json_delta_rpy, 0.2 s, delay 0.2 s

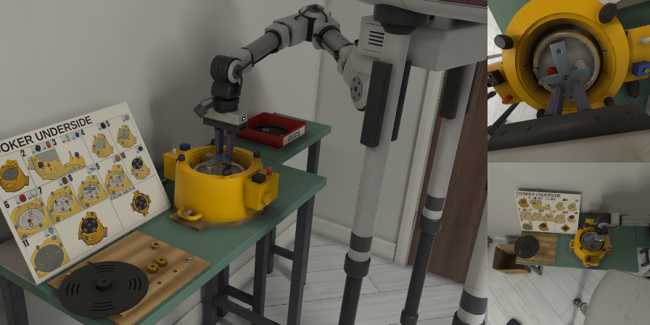R 528 227 905, 0 0 -100, 96 27 0, 21. Base. Camera -461 1044 1447, 68 -61 -41, -65 -76 4

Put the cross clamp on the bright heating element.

{"arm": {"position": {"x": -0.2, "y": 0.0, "z": -3.3}, "grip": 0.00}}
